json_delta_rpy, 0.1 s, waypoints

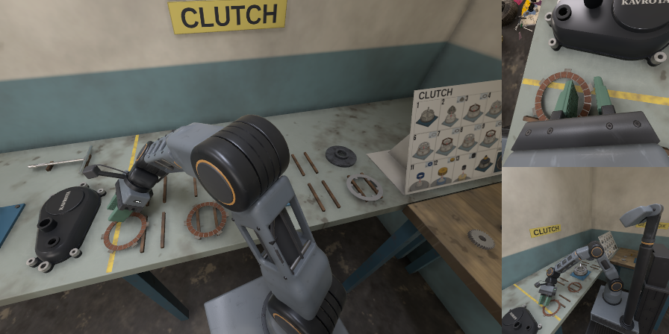R 438 342 33, -10 74 -67, 99 11 -2, 30. Base. Head -23 46. Camera 14 135 521, 64 -28 -72, -39 -92 0

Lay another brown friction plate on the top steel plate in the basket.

{"arm": {"position": {"x": -0.1, "y": 0.2, "z": -8.8}, "rotation": {"roll": -0.2, "pitch": -0.5, "yaw": 0.0}, "grip": 0.00}, "head": {"pan": 0.3, "tilt": 0.0}}
